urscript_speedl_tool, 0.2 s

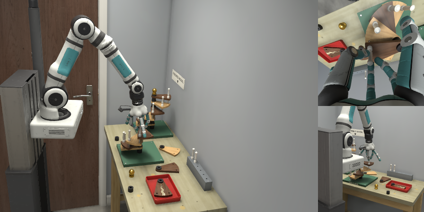R -52 796 1600, 13 99 6, 81 -14 57, 19, tips 0 -18 146, 94 -30 143, 10 14 145, -10 14 146, -100 -32 140. Base. Camera 1017, 3 38 92, 100 -7 0

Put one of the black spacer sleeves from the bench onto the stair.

speedl(in_tool([-0.001, 0.000, -0.020, 0.00, 0.00, 0.00]), a=5)
rq_move(217)
set_thumb([0.000, 0.005, 0.003])
set_index([0.039, -0.012, -0.031])
set_middle([-0.002, -0.006, 0.003])
set_ring([0.001, -0.005, 0.003])
set_little([-0.021, -0.005, -0.022])
set_base([0.000, 0.000, 0.00])
